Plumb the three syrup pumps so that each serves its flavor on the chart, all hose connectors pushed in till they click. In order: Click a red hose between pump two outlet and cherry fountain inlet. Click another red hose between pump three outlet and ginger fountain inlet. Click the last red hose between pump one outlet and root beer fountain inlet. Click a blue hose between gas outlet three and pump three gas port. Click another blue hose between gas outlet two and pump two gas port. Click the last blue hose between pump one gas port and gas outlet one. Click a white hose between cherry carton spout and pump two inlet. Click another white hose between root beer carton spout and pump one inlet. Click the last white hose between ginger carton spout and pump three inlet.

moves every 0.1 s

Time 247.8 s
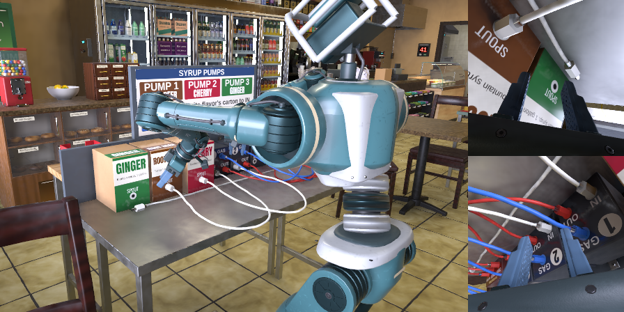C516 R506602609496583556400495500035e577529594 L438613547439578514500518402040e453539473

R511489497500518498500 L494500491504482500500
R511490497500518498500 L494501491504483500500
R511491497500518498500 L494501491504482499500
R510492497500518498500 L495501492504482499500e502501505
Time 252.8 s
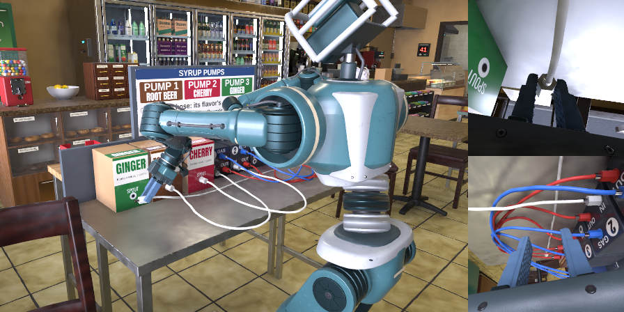C516 R516596603530582549415500552035e570528590 L429619527448580469552500415022e454545476

R488502490500502500500 L499450480496497504500
R486503488 L498450479496497505500
R485503487500502500500 L497450479496497505500
R484502486500502500500 L496451477495496505500e500471485
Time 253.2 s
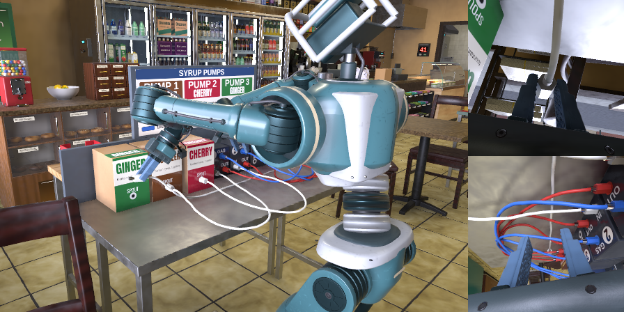C516 R510597598531582548416500554035e564530586 L428597518445575463555500417022e452533468

R484503486500503500500 L493452475495496505500e502467484
R485505486 L489455472496497505500e502470479
R485506486500502500500 L486459468496497505500
R484506487500503500500 L483463464496497505500
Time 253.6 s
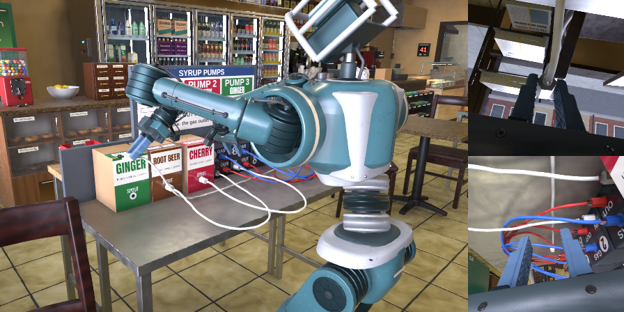C516 R504598593533582547418500557035e556532580 L425580508442569456559499419022e453521458

R485508487 L481465463497497505500
R486510488500501501500 L480467463497497504500
R487511489500501501500 L478469462497497504500
R487513490 L477471461497498504500
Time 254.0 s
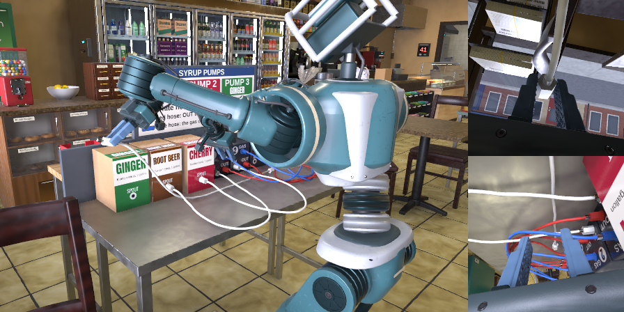C516 R497603587534582546420500560035e550537574 L415563490439562450563499422022e453517443

R488515490 L476473460497498504500
R489517491 L475474460497498504500
R490517492500500500500 L474475460497498504500
R491517493 L474476460497498504500
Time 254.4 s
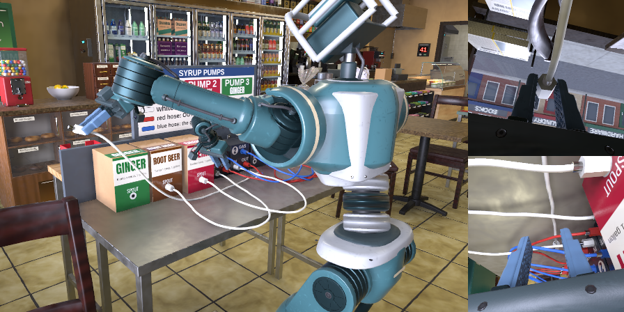C516 R492609583534582546420500560035e545543567 L405552472438557446565499424022e455518429

R493517493 L474477459497497504500
R494515494 L473478459497498504500
R494512495 L473479460498498503500
R495509497 L474480461498498503500
